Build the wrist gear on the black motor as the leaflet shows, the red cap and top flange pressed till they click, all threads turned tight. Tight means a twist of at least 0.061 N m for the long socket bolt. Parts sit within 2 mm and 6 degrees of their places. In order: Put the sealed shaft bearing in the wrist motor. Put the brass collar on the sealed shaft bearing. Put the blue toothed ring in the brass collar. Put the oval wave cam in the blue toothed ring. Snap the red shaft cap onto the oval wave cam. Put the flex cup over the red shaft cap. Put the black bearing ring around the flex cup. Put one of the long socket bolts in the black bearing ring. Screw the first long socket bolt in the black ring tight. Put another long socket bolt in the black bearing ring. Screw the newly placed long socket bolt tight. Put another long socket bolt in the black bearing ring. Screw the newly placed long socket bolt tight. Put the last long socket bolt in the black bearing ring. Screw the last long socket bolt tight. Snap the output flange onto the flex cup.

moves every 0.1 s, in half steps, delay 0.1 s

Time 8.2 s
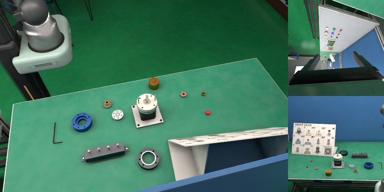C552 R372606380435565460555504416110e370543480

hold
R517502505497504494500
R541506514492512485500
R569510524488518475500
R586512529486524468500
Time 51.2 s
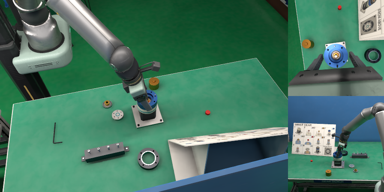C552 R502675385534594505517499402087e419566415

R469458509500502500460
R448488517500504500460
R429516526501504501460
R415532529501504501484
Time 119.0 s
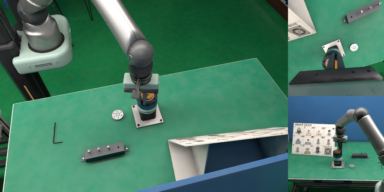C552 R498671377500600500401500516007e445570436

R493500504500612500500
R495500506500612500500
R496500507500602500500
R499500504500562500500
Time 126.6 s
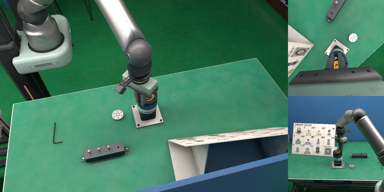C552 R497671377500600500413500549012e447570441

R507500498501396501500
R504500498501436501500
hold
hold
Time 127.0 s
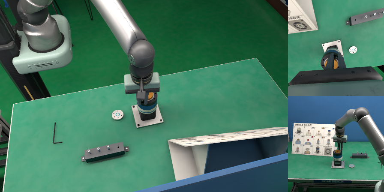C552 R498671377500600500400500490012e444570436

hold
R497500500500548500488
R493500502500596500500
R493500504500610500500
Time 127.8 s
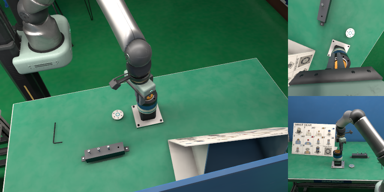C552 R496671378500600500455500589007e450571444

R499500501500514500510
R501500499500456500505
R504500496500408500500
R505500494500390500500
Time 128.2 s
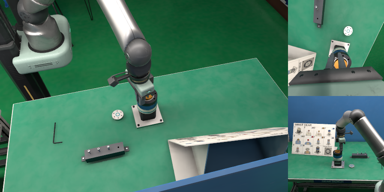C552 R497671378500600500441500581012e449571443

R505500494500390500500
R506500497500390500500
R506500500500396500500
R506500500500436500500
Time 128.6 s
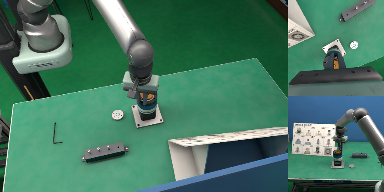C552 R498671377500600500400500499012e444570436

R501500499500486500488
R497500500500546500500
R493500502500592500500
R494500503500608500500
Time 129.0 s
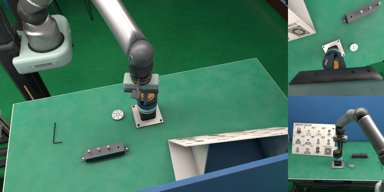C552 R498671377500600500401500516012e445570436

R494500503500610500500
R495500506500610500500
R495500506499604501500
R497500503499564501500
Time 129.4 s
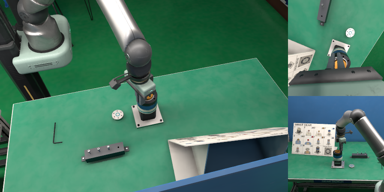C552 R497671378500600500447500585007e449571442

R499500501500512500505
R501500499500454500500
R503500494500410500500
R504500493500392500500
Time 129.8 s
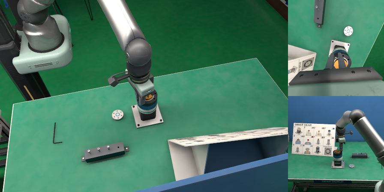C552 R497671378500600500441500581012e450571444

R506500497500388500500
R507500498500388500500
R506500497500396500500
R504500498500438500500
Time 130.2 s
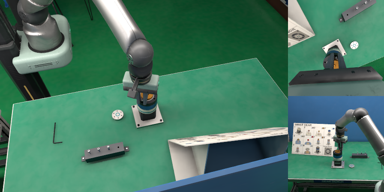C552 R498671377500600500400500509012e445570438

R501500501500488500488
R499500501500544500500
R494500500500590500500
R493500502500610500500e513502521
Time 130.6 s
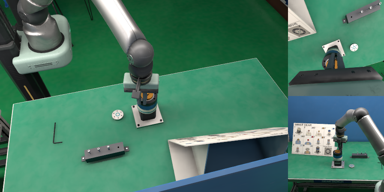C552 R498671377500600500401500516007e445570437

R493500504500612500500
R495500506500610500500
R495500506500602500500
R497500503500564500500
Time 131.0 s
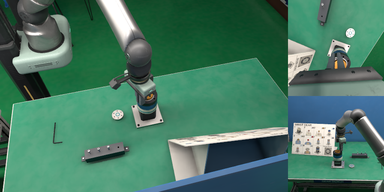C552 R496671378500600500447500585007e449570442

R499500501500514500510
R501500499500456500505
R503500494500410500500
R504498493500390500500
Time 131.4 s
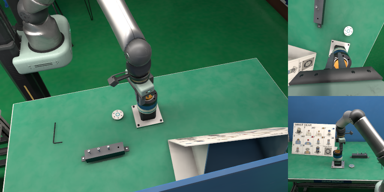C552 R496671378500600500441500581012e449571443

R507498496500388500500
R507500498500390500500
R506502500500396500500
R504500498500436500500
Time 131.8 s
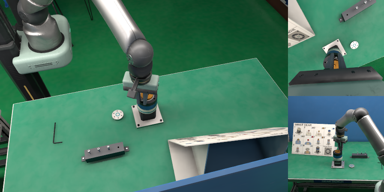C552 R498671377500600500400500509012e445570437

R501500499500488500488
R497500500500546500500
R494500503500590500500
R493500504500608500500
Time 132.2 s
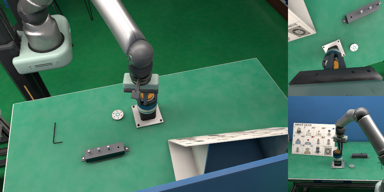C552 R498671377500600500401500516012e445570436

R493500504500612500500
R496500504500610500500
R495500506501602501500
R497500503501562501500
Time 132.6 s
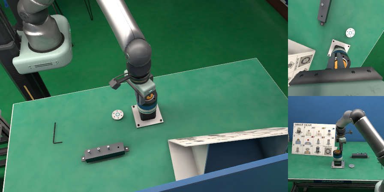C552 R497671378501600500447500585007e449571443

R499500501500512500505
R501500499500456500500
R503500494500410500500
R504500493500392500500
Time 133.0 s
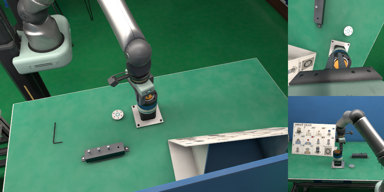C552 R497671378500600500441500581012e450571443

R506498497500388500500
R507500498500388500500
R507500498500398500500
R504500498500438500500
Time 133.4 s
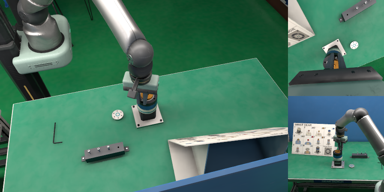C552 R498671377500600500400500509012e445570437

R500500500500486500488
R497500500500544500500
R494500500500592500500e510500515
R494500503500610500500
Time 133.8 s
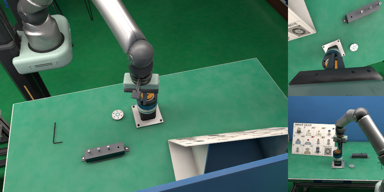C552 R498671377500600500404500526007e446570437

R493500504500610500500
R495500506500610500500
R495500506500604500500
R497500503499564501500
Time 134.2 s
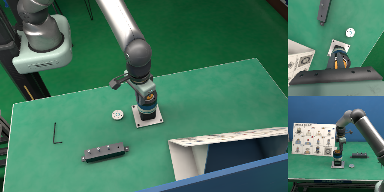C552 R496671378501600500455500589007e450571443

R499500501
R500500500500502500500
hold
R500500500500492500510
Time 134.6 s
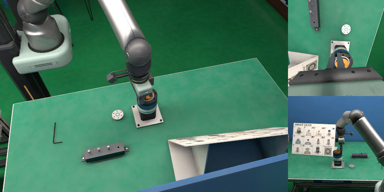C552 R496671378500600500463500593007e450571444

R501500499500452500505
R503500497500410500500
R504500493500392500500
R505500494500388500500
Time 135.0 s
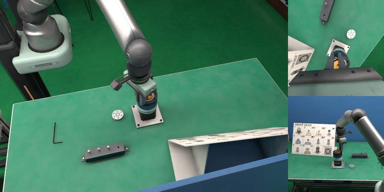C552 R497671378500600500425500567012e448570442

R507500498501388501500
R507498498501398501500
R504500498500436500500
R500500500500486500488
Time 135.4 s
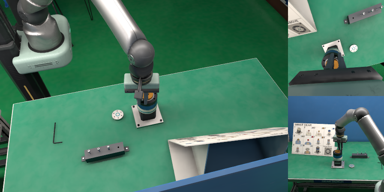C552 R498671377500600500400500494012e445570436

R497500503500546500500
R496500502500592500500
R493500502500608500500
R494500503500610500500
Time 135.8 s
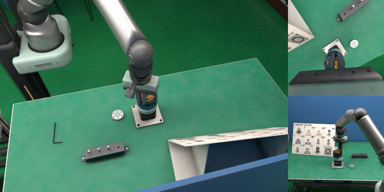C552 R497671377500600500407500536007e446570438

R495500506500612500500
R495500506500604500500
R497500503500562500500
R499500501499514501510
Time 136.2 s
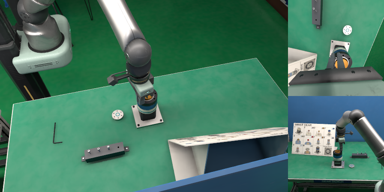C552 R496671378501600500460500592007e450571444

R500500497499456501505
R501500496500408500500
R504500493501392499500
R507498496500390500500
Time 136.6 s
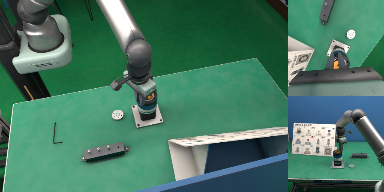C552 R496671377500600500425500566012e449570442

R507500498500388500500
R506500500500396500500
R504500498500438500500
R503500500500488500488
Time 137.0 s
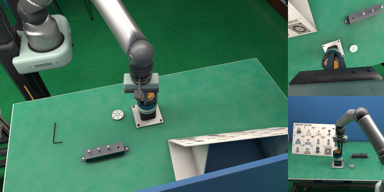C552 R498671377500600500400500494012e445570436

R499500501500544500500
R494500500500590500500
R493500502500608500500e512502519
R493500504500612500500
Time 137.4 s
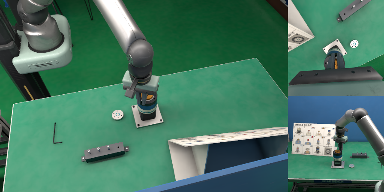C552 R497671377500600500407500536007e446570438

R495500506500612500500
R495500506500602500500
R497500503500562500500
R499500501500514500510
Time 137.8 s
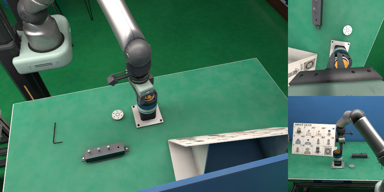C552 R496671378501600500462500592007e450571444

R501500499500456500505
R504500496500410500500
R504500493500392500500
R505500494500388500500
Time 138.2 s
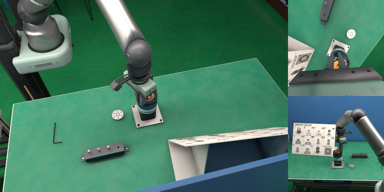C552 R497671377500600500425500567012e448570441

R507498498500388500500
R506500500500396500500
R503500500500438500500
R501500499500488500488
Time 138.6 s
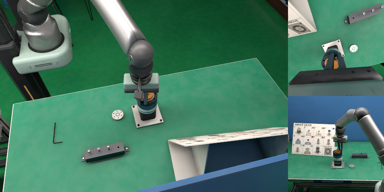C552 R498671377500600500400500494012e444570436

R499500501500544500500
R493500502500590500500
R494500503500608500500
R493500504500612500500
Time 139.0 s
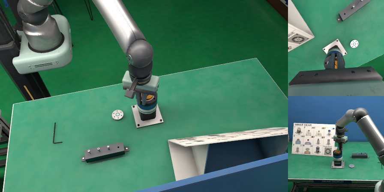C552 R497671377500600500411500546007e447570439

R495500506500612500500
R495500506500602500500
R497500503499562501500
R499500501499514501510
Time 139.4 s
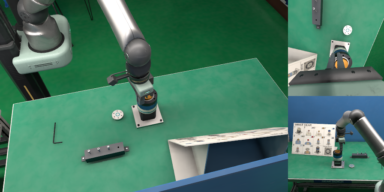C552 R496671378501600500460500592007e450571444

R501500499500456500505
R504500496500408500500
R504500493500390500500
R505498494500390500500
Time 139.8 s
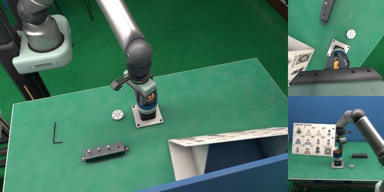C552 R497671377500600500425500566012e449570442

R506498497500390500500
R506500500500396500500
R506500500500436500500
R501500499501488501488
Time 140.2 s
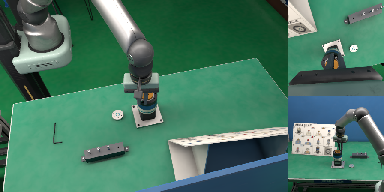C552 R498671377500600500400500494012e444569436

R496500502501546501500
R493500502500590500500
R494500503500608500500
R493500504500612500500
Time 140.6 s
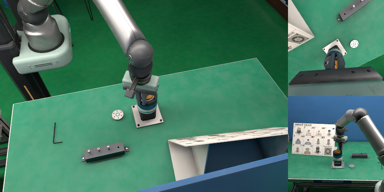C552 R497671377500600500407500536007e446570438

R495500506500612500500e515504525
R495500506499604501500e515504522
R497500503499564501500
R499500501500512500510
